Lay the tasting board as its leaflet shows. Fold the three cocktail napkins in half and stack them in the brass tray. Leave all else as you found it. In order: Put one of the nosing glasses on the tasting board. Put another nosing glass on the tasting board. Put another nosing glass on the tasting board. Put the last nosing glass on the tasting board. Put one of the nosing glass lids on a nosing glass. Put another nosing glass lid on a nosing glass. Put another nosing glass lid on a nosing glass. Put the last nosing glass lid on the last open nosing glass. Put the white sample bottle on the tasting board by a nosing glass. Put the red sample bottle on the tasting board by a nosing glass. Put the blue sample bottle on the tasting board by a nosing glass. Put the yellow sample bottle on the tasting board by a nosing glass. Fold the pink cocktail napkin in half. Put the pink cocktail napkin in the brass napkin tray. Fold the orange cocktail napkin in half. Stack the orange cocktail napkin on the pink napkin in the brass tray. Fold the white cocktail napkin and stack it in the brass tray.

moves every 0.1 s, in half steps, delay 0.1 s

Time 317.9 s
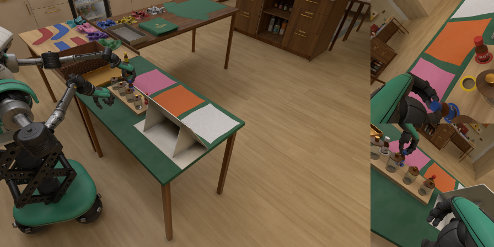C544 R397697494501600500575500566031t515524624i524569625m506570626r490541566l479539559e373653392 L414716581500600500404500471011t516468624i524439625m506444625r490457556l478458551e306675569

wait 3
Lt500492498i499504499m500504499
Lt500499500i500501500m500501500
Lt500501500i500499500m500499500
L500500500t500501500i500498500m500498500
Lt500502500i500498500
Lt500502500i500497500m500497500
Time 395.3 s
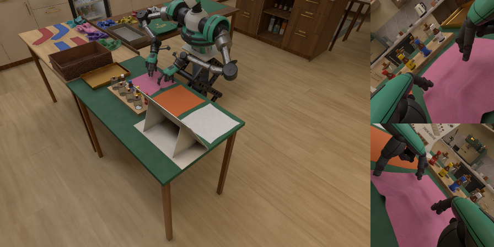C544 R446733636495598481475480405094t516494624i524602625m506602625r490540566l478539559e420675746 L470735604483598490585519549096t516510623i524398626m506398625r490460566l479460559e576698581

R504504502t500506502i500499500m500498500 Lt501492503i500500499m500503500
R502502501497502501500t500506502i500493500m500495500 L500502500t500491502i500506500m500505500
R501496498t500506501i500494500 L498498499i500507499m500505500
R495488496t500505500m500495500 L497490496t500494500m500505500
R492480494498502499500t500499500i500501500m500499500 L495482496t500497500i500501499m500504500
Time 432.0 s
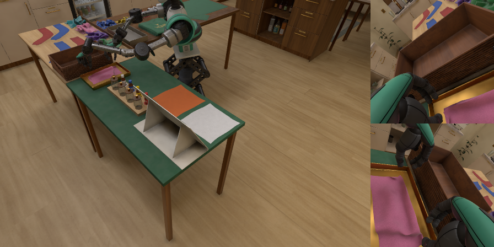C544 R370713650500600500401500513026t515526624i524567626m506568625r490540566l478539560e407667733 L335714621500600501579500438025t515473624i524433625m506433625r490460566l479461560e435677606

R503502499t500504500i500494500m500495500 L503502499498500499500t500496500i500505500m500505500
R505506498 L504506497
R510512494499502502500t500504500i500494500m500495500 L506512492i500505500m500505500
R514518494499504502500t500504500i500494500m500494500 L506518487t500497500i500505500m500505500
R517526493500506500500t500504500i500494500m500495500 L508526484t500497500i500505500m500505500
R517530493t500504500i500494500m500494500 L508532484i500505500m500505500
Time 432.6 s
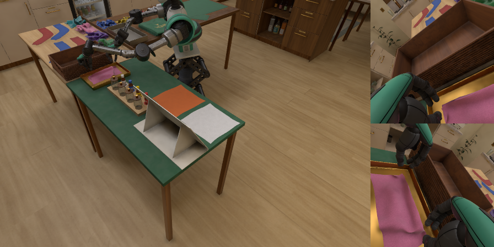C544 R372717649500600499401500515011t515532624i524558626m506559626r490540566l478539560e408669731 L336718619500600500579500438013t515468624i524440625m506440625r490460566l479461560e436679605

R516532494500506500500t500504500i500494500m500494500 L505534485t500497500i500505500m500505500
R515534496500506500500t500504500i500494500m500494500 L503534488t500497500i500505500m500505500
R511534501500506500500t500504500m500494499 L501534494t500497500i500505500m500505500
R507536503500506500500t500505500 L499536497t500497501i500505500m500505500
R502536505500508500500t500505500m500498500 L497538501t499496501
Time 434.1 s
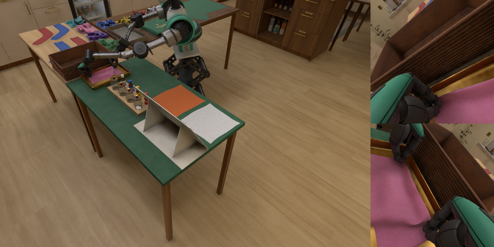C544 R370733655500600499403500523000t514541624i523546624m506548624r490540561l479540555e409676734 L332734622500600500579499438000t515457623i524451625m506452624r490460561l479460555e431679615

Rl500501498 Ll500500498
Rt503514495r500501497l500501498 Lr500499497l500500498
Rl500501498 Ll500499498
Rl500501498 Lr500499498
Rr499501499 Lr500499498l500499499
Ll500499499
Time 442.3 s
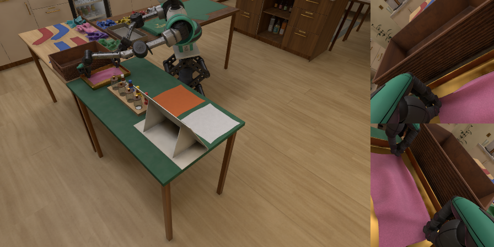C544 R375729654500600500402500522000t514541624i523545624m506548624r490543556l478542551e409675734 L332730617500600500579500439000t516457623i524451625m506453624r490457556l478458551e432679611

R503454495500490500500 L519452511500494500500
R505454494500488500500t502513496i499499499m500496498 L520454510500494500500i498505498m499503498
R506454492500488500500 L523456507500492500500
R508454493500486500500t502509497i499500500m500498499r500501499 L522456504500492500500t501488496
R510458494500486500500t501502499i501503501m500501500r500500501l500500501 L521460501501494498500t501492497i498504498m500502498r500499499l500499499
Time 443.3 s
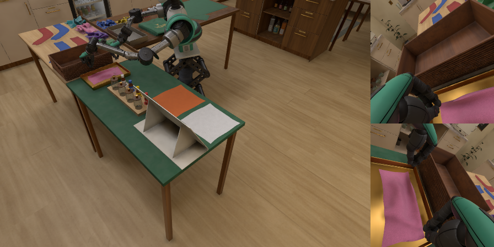C544 R378712651500600501400500504000t514541624i523548625m506550625r490542560l479540555e407668736 L340712620500600500585500447000t516457623i524449626m506451624r490458558l478460553e441683600

R500498500t500503499 Lt500499500l500500502
Lr500500501
Rt500502499i501504501 L500498500t500499500i499501500m500499501r500500501l501500501
R503496504498498499500t500492501i502512503m500510502r500500502l500500501e497492507 L504494500t499510502i501490502m501489503r500500502l501500501
R504490506498496499500t500473502i504531504m501527503r500499504l500499503 L511490501500498500500t499529503i504471503m501472504r500502503l501501503
R506480514498492499500t500461500i504544501m501537501r500499505l500499504 L519480502500494500500t500539501i503460501m500463501r500502504l500502503
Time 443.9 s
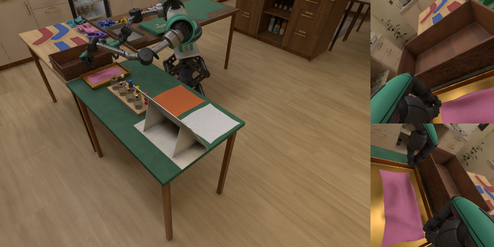C544 R378711652500600500400500503011t514533625i525557627m506560627r490541562l478540556e406667737 L341712620500600500585500448011t515467625i525442628m506440627r490459562l479460556e442683599

R511470523500488500500t500466499i501535499m500534498r500498503l500500504 L529472505500490500500t500534499i500466499m500466498l500501503
R517470539500484500500i498521497r500500502l500500502 L544470510500486500500t500519498i498479497r500500502
R520474552500482500500t500493499i497512497m499509499r500500501 L558474517500480500500i497488497r500500502l500500502
R518482564500480500500t501499500i498504498 L572484526500476500500i498495498r500499501e551514458
R517490575500480500500t501500500 L577492533501474498500r500499501e553512459
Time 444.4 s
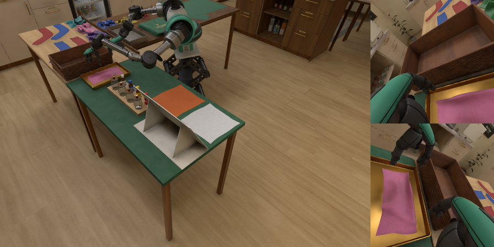C544 R382704662500600500401500489080t514500624i524595626m506594625r490540566l478539560e405665751 L353705623499600500592501460079t515500624i524406626m506406625r490460566l478461560e451686591

R513496579500480500500 L578498540501474498500
R507500581501482498500 L575500547501474498500
R501498580501484498500e523496595 L572498553501476498500
R499500581500486500500e529494592 L569498555501476498500
R495498580500488500500e534494587 L566500561501478498500
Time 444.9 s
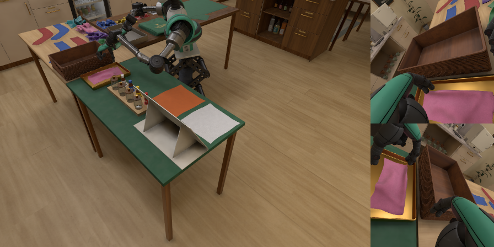C544 R383704681500600500403500475079t515500624i524593626m506594626r490540566l478539560e410665775 L370705634500600500598501480079t515501624i523406626m506406625r490460566l478461560e460689585

R492500576501490498500e537498580 L561500563500478500500
R491498569501492498500 L555500562498480499500
R490500562500494500500 L546498556499482497500
R491500551500496500500 L539500548501488498500
R493500539 L528500538500490500500
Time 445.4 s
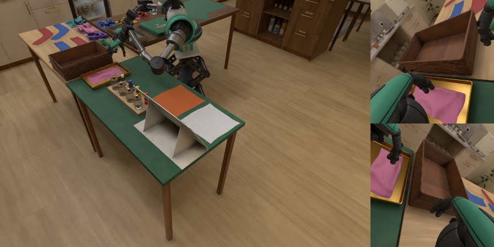C544 R381704698500600500405500468079t515500624i524594626m506594626r490540566l478539560e419664792 L384705649500600500600500497079t515501624i523406626m506406625r490460566l478461560e459692588

R495500524 L520500527500494500500
R498500514 L512498517501496498500
R497498505
R499498502
L500500500
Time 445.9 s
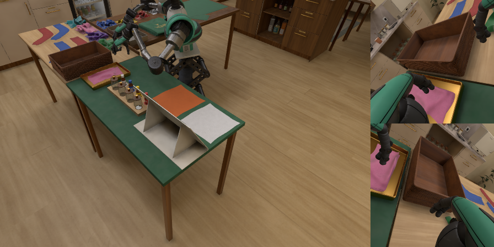C544 R380704703501600500406500467079t515500624i524594626m506594626r490540566l478539560e421664795 L387705654500600500600500502079t515501624i523406626m506406625r490460566l478461560e457693590

hold
hold
B498503503
B496508507
B492514513
B489520518
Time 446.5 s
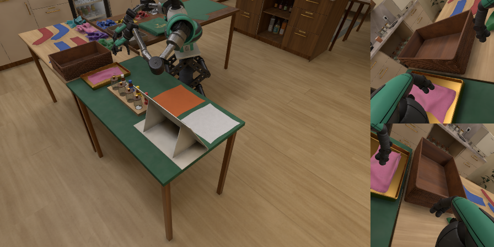C544 R382704699501600499406500466079t515500624i524594626m506594626r490540566l478539560e421664791 L390705650500600500600500503079t515501624i523406626m506406625r490460566l478461560e461693587

B485526524
B482530528
B479535533
B477539536
B474543540
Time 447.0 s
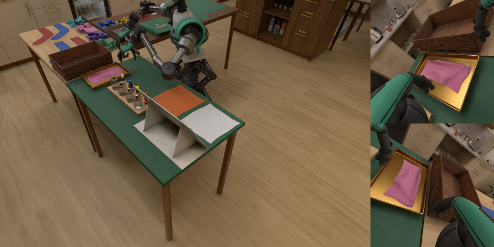C544 R395704673501600500410500456079t515500624i524594626m506594626r490540566l478539560e424664769 L408705625500600500599500514079t515501624i523406626m506406625r490460566l478461560e484693570

B472545543
B471548545
B470549546
B469550547
B469550548
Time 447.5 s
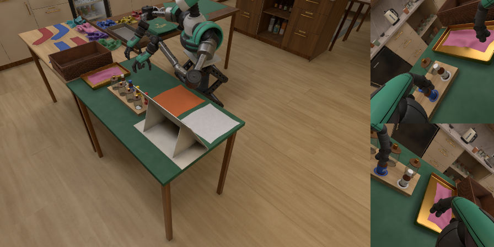C544 R420704635501600500418501442079t515500624i524594626m506594626r490540566l478539560e433664735 L440705590500600501596500529079t515501624i523406626m506406625r490460566l478461560e524693548

B470550547
B471548545
B472546543
B474543541
B476540538
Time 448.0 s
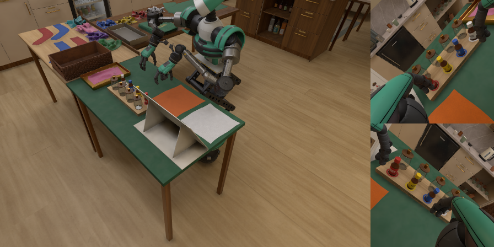C544 R453704600500600500429500429079t515500624i524594626m506594626r490540566l478539560e447664703 L480705559500600501589500545079t515501624i523406626m506406625r490460566l478461560e567693533

B478536534
B481532529
B485527524
B488521519
B491515514
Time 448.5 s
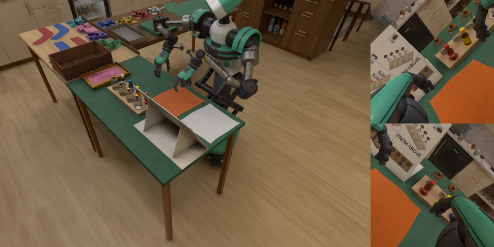C544 R471704585500600500436500423079t515500624i524594626m506594626r490540566l478539560e459664685 L503705546500600501585500553079t515501624i523406626m506406625r490460566l478461560e594693528

B495509509
hold
hold
hold
hold
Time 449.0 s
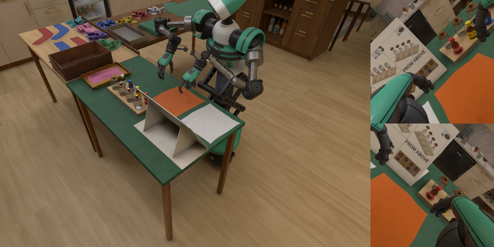C544 R474704583501600500437500422079t515500624i524594626m506594626r490540566l478539560e460664682 L506705545500600500584500554079t515501624i523406626m506406625r490460566l478461560e599693527

hold
R503502499 L503502499
R500508500 L502508501
R502518501 L502518501
R503526499 L503526499
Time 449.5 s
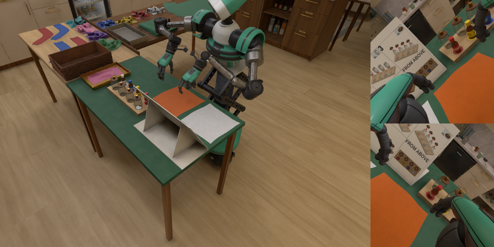C544 R474706582501600500437500423079t515500624i524594626m506594626r490540566l478539560e460665682 L506706545500600500584500554079t515501624i523406626m506406625r490460566l478461560e599694527

R505536498 L505536498
R505546498499502502500 L506544496
R507554499 L505552498499500502500
R507556499499502502500 L505556498
R505558498 L505558498
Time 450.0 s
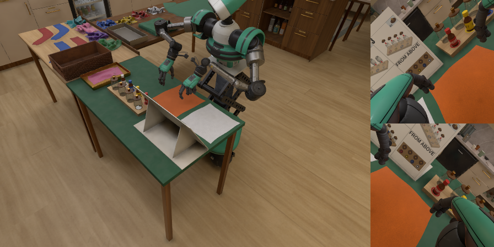C544 R476718582500600500436500423079t515500624i524594626m506594626r490540566l478539560e461670682 L508718544500600500584500554079t515501624i523406626m506406625r490460566l478461560e606697529

R505558498 L505556498
R504556500e504516497 L503554499
R502550501 L503550499
R502540501 L501542498
R502534501 L502532501
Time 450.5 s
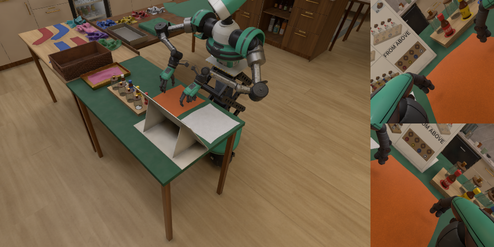C544 R476731582500600500436500423079t515500624i524594626m506594626r490540566l478539560e462675681 L509732543500600500584500554079t515501624i523406626m506406625r490460566l478461560e610700531

R500522500 L500520500
R500512500 L500512500
R500504500 L500506500
hold
hold
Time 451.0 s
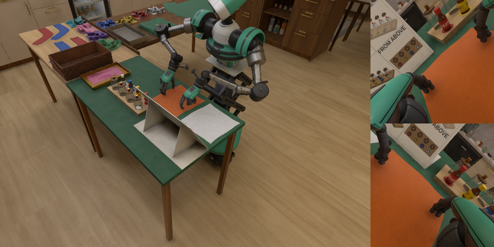C544 R476734582500600499436499423079t515500624i524594626m506594626r490540566l478539560e462677681 L509735543500600500584500554079t515501624i523406626m506406625r490460566l478461560e611701532

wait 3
R500504500 L500502500
R500508500 L500506500
R500510500 L500508500
R502508501 L500508500
R502510501 L500508500
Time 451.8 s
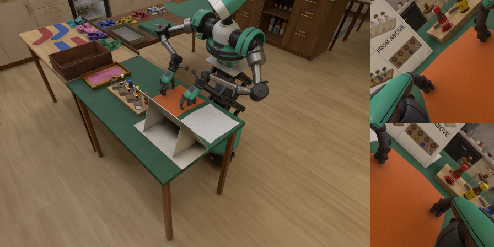C544 R476736582499600499436499423079t515500624i524594626m506594625r490540566l478539560e463677681 L509737543500600500584500554079t515501624i523406626m506406625r490459566l478461560e611702532

R502512501 L500508500
L500510500
R501510503m501500500 Lm500501500
L500510500
Lt501499500
R500508500
hold
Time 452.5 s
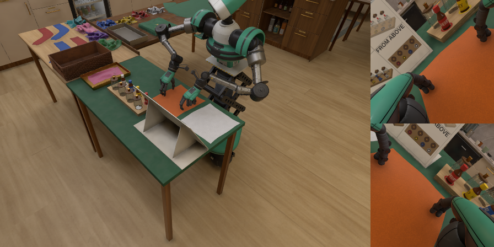C544 R476736582499600499436499424079t515500624i524594626m506594625r490540566l478539560e463677681 L508737543499600499584501554080t514501624i523406626m506406625r490460566l478461560e611702533

hold
R502508501t500507501i500496500m500494501 L500508500t501493501i500504500m500506501
Rt500512500i500490499m500488500 Lt501487501i500509500m500512501
Rt500513500i500489499 Lt501486500i500510499
Rt500504500i500489500m501500500 Lt500499500i500510499m501500500
R499510502t501504500i500499500m500499500 Lt501500500i500505500m500500499
Rt501509500i500498500m500496500r500500499l501500499 Lt501495500i500501500m500504499r500500499l501499499
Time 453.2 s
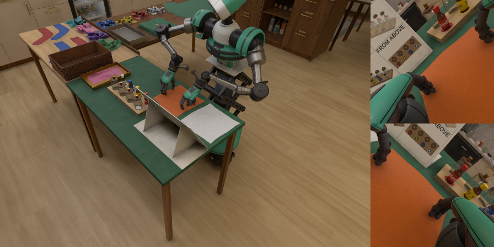C544 R477736582499600499436499423066t514503624i524581625m506589625r490540566l478539560e463677681 L508737543499600499584501554066t515495624i523418625m506410625r490460566l478461560e611702533

Rt501513500i499497500m500494500r500500497l501500497 Lt501490500i500501500m500507500r500500497l501500497
R498508499 Lt501488500i500502500m500508500
Rt501513500i500496500m500493500r500500497 Lt501488500i500504500m500507500r500500497l501500497
Rt501513500i500496500m500493500r500500497l501501497 Lt501488500i500504500r500500497l501499497
Ri500496500 Lt501488500m500505500
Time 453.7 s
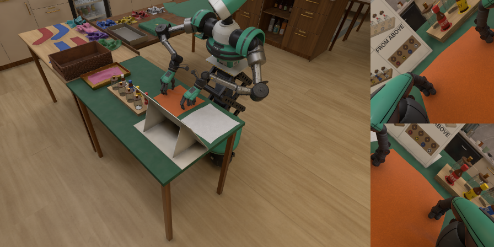C544 R477736582500600499436499423059t515508624i523578625m506585625r490540562l479539557e463677681 L509737544500600500584500554059t514492624i523421625m506416625r490460563l479461556e611702533

Rt501512500i500497500m500494500r500500497 Lt501488500i500503500m500505500r500500497l500500498
Rt501512500i500497500r500500497l500500498 Li500504500r500500497l500500498
Rt501512499m500495499l500500498 L497508496t501487499l500500498
Rt501513499i500497499m500495499r500501498l500500498 Lm500503500r500499497l500499498
Rl500501498 Lt501487499i500504500m500503500
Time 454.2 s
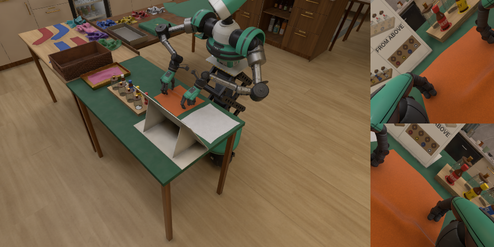C544 R477736582500600500436500423051t515511624i523575625m506579625r491540558l479540553e463677681 L509737544500600500584500554051t514488624i523424625m506420625r491460558l479460553e611702533

Rt501513499i500496500m500497500r499501499 L499508497t501489499i500505499m500505499l500499499
R496508498r499501499 Lt501490499i500506499m500505499r499499499l500499499
Rt501513499i500497500m500498500l500501499 Lt501490499i500506499
Rt501511499i500496500m500497500r500501499 Lt501500501i500496501m500499501r500501509l501502508
Rt501509499r500502499 L497508496
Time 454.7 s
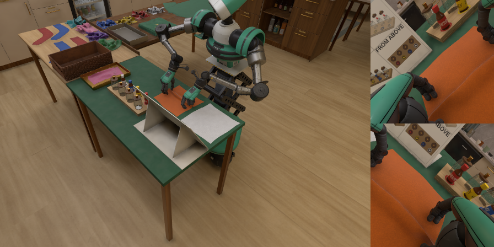C544 R477736582500600500436500423042t515516624i524571625m506575624r490541557l478541551e463677681 L509737544500600500584500554039t514482624i523430624m506426624r490458557l478459551e611702533

R496502498500500500500t501508500i500498500r500501500l500500501 L498502499500500500500r500501508
Rt501507500i500498500 Lt501500500r500500502l500500502
Rt500506499i500497499m500498500r500500501 Lr500500501
R500502500t500506499 Li500498500
Ri500497500m500498500r500500501 Lm500499500
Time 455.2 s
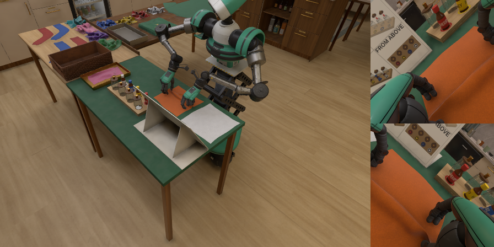C544 R477736582500600500436500423032t515522624i524567625m506572624r490542557l478542552e463677681 L509737544500600500584500554043t514483625i523425625m506424625r490460566l479461559e611702532

Rt500497501i500506501m500502501r500498506l501498505
Rt500492501i500510501m500505501 Lt502499500i501499500
Rt500491501i500510501 Li501499500
Rt500491500i500508500r500500502
Rt500492500r500500502l500500502
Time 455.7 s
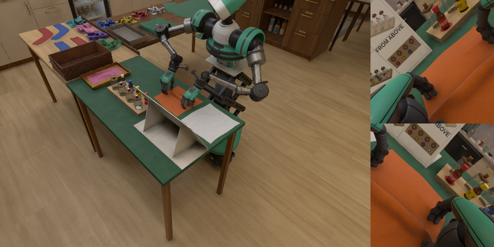C544 R477735582500600500436500423040t515520624i524575626m506575625r490541563l479540556e463677681 L509737544500600500584500554044t515483624i524424625m506424625r490460566l479461559e611702532

Rr500500502
Rr500500502
Ri500499500r500500502l500500502
Ri500498500m500501500 Lt501496500i500503500m500503500
R500504500t500499501 L498504499t501495500i500505500m500505500
R500506500
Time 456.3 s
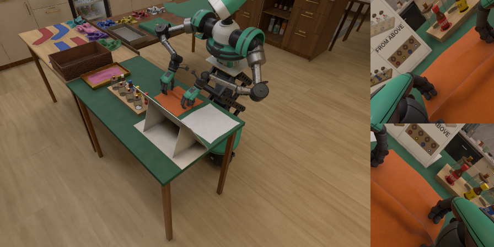C544 R477735582500600500436500423046t515515624i524577625m506576625r490541566l478539560e463677681 L509737544500600500584500554042t514483625i524426625m506426625r490460566l479461559e611702532

Rt500500501m500501501 L500506500t501494500i499505500m500505500
Ri500499500 Li499505500m500505500
R500508500 Lt501494500i500505500
Rt501500500 Lt501499500i500505500m500505500
Li500506500m500505501
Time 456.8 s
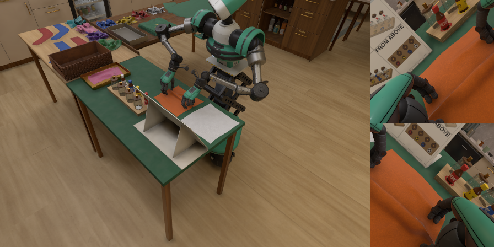C544 R477735582500600500436500423045t515516625i524576625m506576625r490541566l478539560e463677681 L509737544500600500584500554034t514482625i524432626m506433625r490460566l479461559e611702533

Rt501501500 Li500506499m500505500
R500506500 Li500507500m500505500
Rt501502500 Li500507500m500506500
Li500505500
Li500507499m500503499
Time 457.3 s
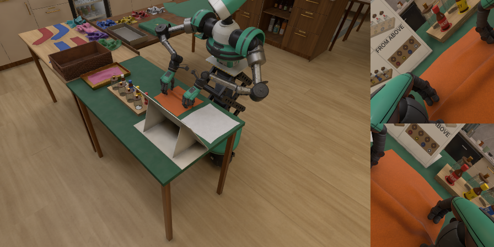C544 R477735582500600500436500423045t515516625i524576625m506576625r490541566l478539560e463677681 L508737544499600500584501554027t515482625i524440626m506438626r490460566l479461559e611702532

Rt501503500 Li500507499m500501499
Li500505500
Li500504500
Rt501504499m500500499 Li500505500
Li500505500
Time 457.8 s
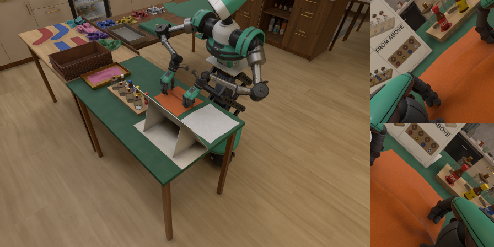C544 R477735582500600500436500423045t515516625i524576625m506576625r490541566l478539560e463677681 L509737544500600500584500554022t515481625i524448625m506439625r490460566l479461559e611702533

Li500505499
R498506499 Lt501492499i499502499m500502499
Rt501504500m500500501 Lt501487498i499502499m500505499r500500497l500499498
Rt501505500 Lt501484497i499501499m500506498l500500497
Li500501500r500500497l501500497
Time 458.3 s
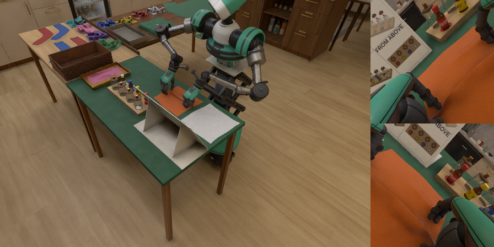C544 R477735582500600500436500423045t515516624i524576625m506576625r490541566l478539560e463677681 L509737544500600500584500554012t515476624i522456623m506443624r490460565l479461558e611702533

L497506496t501489498m500504499r500500497l501500497
R498508499 Lr500500497
L499506497i499502499r500500497l500500498
R498506499t502505500 Lt501491499m500502500r500500497l500500498
Rt502506500 Ll500500498
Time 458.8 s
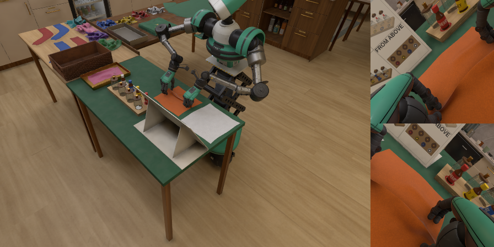C544 R477735582500600500436500423045t515517624i524576625m506576625r490541566l478539560e463677681 L509737544500600500584500554003t515469623i523455624m506447623r491460560l479461554e611702533

Lr500499497l500499498
Lt501491498m500502500
Ll500499499
Lr499499499l500499499
Rm500499500 L497506496t501491498
Lr499499499l500499499
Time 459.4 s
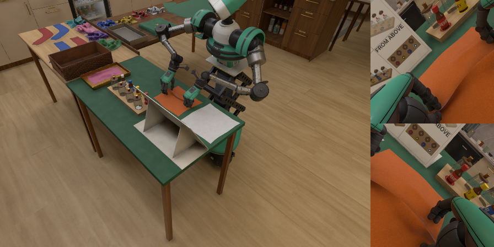C544 R477735582500600500436500423044t515517625i524576625m506577625r490541566l478539560e463677681 L509737544500600500584500554001t515469624i523455624m506450623r490458556l478458551e611702533

Lr500498499
Lm500501500
hold
Rt502506499 Lt501490498
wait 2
Lt501490497
R498508499
Rt501503499
Rt500502500
hold
R498506499
Rt500501500
R498508499
Rt500500501
hold
Rt500499500
R498506499
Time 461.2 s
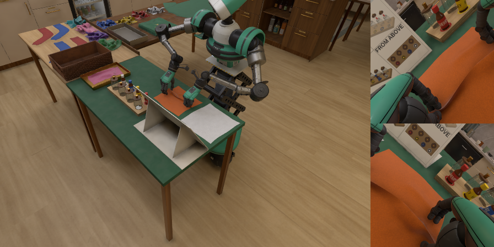C544 R477735582500600500436500423041t516520624i524576625m506576625r490541566l478539560e463677681 L509737544500600500584500554000t515468624i523455624m506451623r490457556l478458551e611702533

Rt499498500
Rm500500501
R500508500 L499504497
Rt499498500
L499506497
Rt499497500
R499506502
Rm500502500
R499508502
hold
Rt499497501
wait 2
Rt499496501m500501501
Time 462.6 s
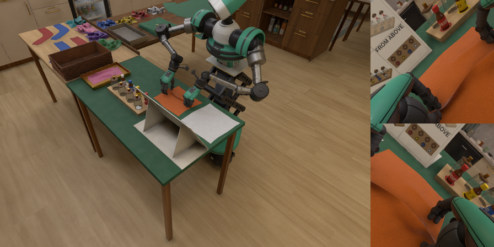C544 R477735582500600500436500423042t515519625i524576625m506576625r490541566l478539560e463677681 L509737544500600500584500554000t515468624i523455624m506451623r490457556l478458551e611702533

hold
Rt499495500
hold
L498500499
L497500496t500495499i501496501m500495501r500501502l500501501
L495500496t500504500i502483502m500485502r500502506l501501503
Rt499495500m501503500 L495498496t500509501i502477502m500480502r500504507l501502507
L495496497t500511501i501482501m500484501r500502507l500501505
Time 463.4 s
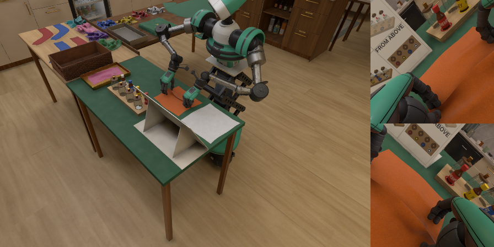C544 R477735581500600499436500423043t515518624i524576625m506575625r490541566l478539560e463677681 L508737543500600500584500554015t515470624i524442625m506438625r490459561l479460554e611702532

Rm501504501 L493496497i499484499l500501503
Rt498495501 L493498497t500503500i499494499r500499503l500500502
Rm500503501 L494500495i499498500
L494500495l500500502
L493500497
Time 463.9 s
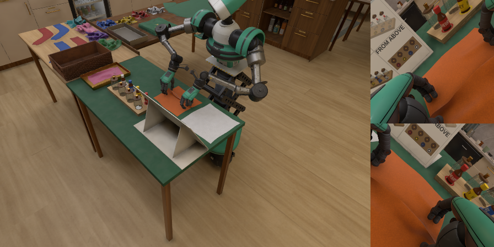C544 R477735581500600500436500423043t515518625i524576625m507576625r490541566l478539560e463677681 L507736542500600500584500554033t515477624i523429626m506430625r490460566l479461559e610702532

hold
L498500499
hold
Rm499502501
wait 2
R499508502 L498504499
L497506501
L499508502
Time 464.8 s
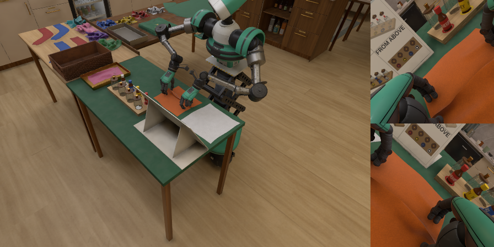C544 R477735581500600499436500423043t515518625i524576625m506576625r490541566l478539560e463677681 L506737542500600500584500554032t515477624i523430626m506430625r490460566l478461559e609702533

L499508502
Rt499494500 L500508500
hold
Li501500500
Rm501503501
hold
Lt501499500
Rt499495500 Lt500496500i500504500m500503500
R498508499 Lt500495500i500506500m500505500
R496508498
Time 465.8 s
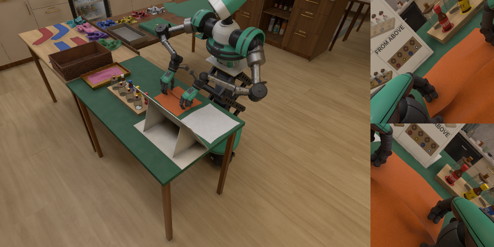C544 R477735581500600499436499423044t515517624i524576625m507576625r490541566l478539560e463678681 L506737542500600500584500554030t515477625i524431626m506432625r490460566l478461559e609702533

R495506496 Lt500494500i500507500m500505500
R494506495 L498506499t501497499i499503499m500501500
R494506495m500504501 Lt501491498i499505498m500503499r500500499
R494506495m500505501 Lt502485497i499508498m500505498r500500497l501500497
R492506494t500499500 Lt502481496i499508498m500507498
